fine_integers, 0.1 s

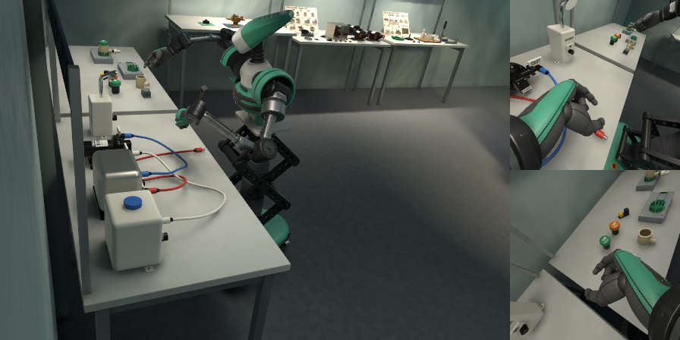R 481 -371 224, 67 42 -62, 33 -91 -26, 21, tips 15 22 125, 15 72 125, 6 44 74, -10 40 66, -22 39 59. L 414 190 152, -55 -49 -68, -71 70 7, 18, tips 15 -24 124, 15 -70 126, 6 -44 75, -10 -40 66, -21 -39 60. Base. Camera 979 1895 918, -41 -78 -47, -91 40 13
48088,-37139,22401,-25097,-2854,-11118,2061,1507,2197,12452,1516,7150,12543,639,4365,7409,-962,4037,6600,-2163,3948,5933,41361,18977,15182,9369,-21447,3223,1788,1487,-2375,12413,1511,-6958,12565,620,-4369,7454,-961,-4011,6629,-2132,-3907,5985,0,0,0

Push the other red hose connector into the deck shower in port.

48101,-37207,22365,-25095,-2846,-11116,2090,1521,2206,12454,1497,7139,12610,635,4377,7432,-979,4087,6545,-2148,3949,5944,41383,18765,13832,8423,-21949,2846,1850,1446,-2333,12500,1555,-6964,12532,615,-4365,7459,-967,-4086,6587,-2112,-3904,6042,1,19,1
